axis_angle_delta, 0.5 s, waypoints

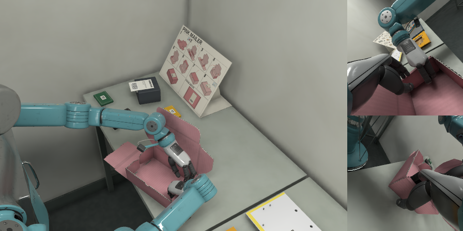R 579 -130 23, 17 5 -98, -31 95 -1, 26, tips 15 26 124, 21 67 125, 4 68 125. L 615 -83 90, 7 -17 -98, -38 91 -19, 24, tips 15 -27 124, 21 -64 126, 4 -67 125. Base. Camera 224 -706 1037, 37 65 -66, 87 -49 0

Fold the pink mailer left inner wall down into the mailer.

right position: 0.0 0.0 4.1; gripper: 5.5; thumb: 0.0 -1.6 0.0; index: 0.0 1.6 0.0; middle: 0.0 1.5 0.0
left position: -3.9 5.7 1.9; rotation: 0.97 -0.19 0.14 4.6; gripper: 2.4; thumb: -0.1 -0.1 0.1; index: 0.0 -0.2 0.0; middle: 0.0 0.1 0.0
base: 0.0 0.0 0.0
